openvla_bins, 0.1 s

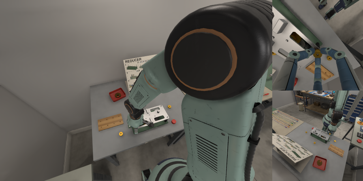R -4 221 639, 0 65 76, -83 42 -37, 19, tips 0 -17 147, 16 8 147, -15 9 147. Base. Camera 715, 0 -65 -76

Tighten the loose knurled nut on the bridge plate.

128 128 128 128 157 161 8 128 128 128 128 128 128 128 128 128 128 128 128
